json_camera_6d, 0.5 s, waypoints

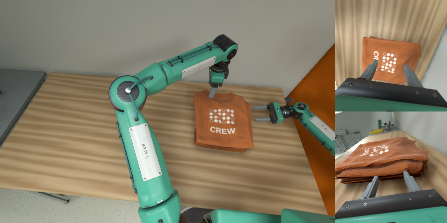R 491 15 985, -96 8 28, 9 -83 56, 65. L 194 -102 785, -1 56 83, 11 -82 56, 70. Base. Camera 884, 1 -56 -83
{"right": {"position": [0.491, 0.015, 0.985], "rotation": [-0.275, -0.558, -0.783, 0.088, -0.826, 0.557], "gripper": 0.065}, "left": {"position": [0.194, -0.102, 0.785], "rotation": [-0.994, -0.096, 0.059, 0.113, -0.821, 0.560], "gripper": 0.070}, "base": [0.000, 0.000, 0.000]}

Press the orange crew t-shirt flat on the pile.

{"right": {"position": [0.465, 0.011, 0.986], "rotation": [-0.274, -0.561, -0.781, 0.097, -0.824, 0.558], "gripper": 0.065}, "left": {"position": [0.194, -0.102, 0.785], "rotation": [-0.994, -0.096, 0.060, 0.113, -0.821, 0.560], "gripper": 0.070}, "base": [0.000, 0.000, 0.000]}
